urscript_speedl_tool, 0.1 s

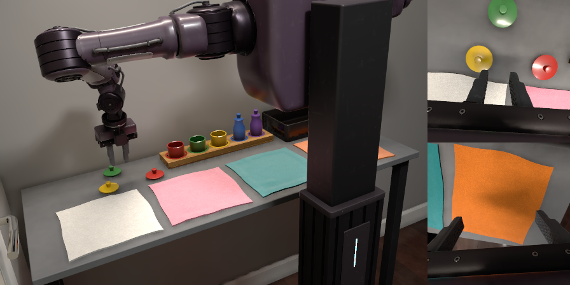R 400 492 1344, -5 100 -2, 77 5 64, 110. L -321 546 1143, -10 98 18, 86 -1 51, 32. Base. Camera 646, -3 41 91, 100 7 0

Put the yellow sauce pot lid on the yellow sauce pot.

speedl(in_tool([0.000, 0.000, 0.000, 0.00, 0.00, 0.00]), a=5) # right
rq_move(0) # right
speedl(in_tool([-0.001, -0.120, 0.027, 0.00, 0.00, 0.00]), a=5) # left
rq_move(182) # left
set_base([0.000, 0.000, 0.00])
